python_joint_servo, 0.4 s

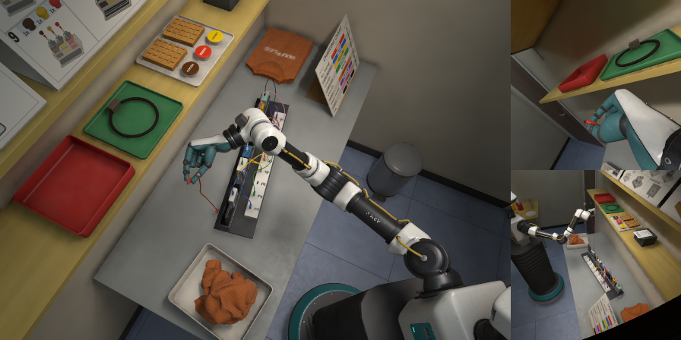R joints 55 58 81 81 -69 54, 579 -488 578, 50 79 -34, 85 -52 4, 0, tips 17 37 125, 16 55 126, 6 45 64, -10 43 57, -22 42 51. Torso joints 440. Base. Camera 492 -98 1352, -10 -44 -89, -98 18 2
arm.servo_j([0.953, 1.017, 1.406, 1.422, -1.203, 0.942])
arm.gripper.move(0.000)
arm.move_thumb(0.017, 0.037, 0.125)
arm.move_index(0.016, 0.055, 0.126)
arm.move_middle(0.006, 0.045, 0.064)
arm.move_ring(-0.010, 0.043, 0.057)
arm.move_little(-0.022, 0.042, 0.051)
torso.move(0.440)
base.move(0.000, 0.000, 0.000)

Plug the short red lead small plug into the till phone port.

arm.servo_j([1.042, 1.118, 1.545, 1.603, -1.404, 1.034])
arm.move_thumb(0.017, 0.050, 0.120)
arm.move_index(0.018, 0.043, 0.121)
arm.move_ring(-0.010, 0.043, 0.056)
arm.move_little(-0.021, 0.042, 0.051)
base.move(0.000, 0.000, -0.001)
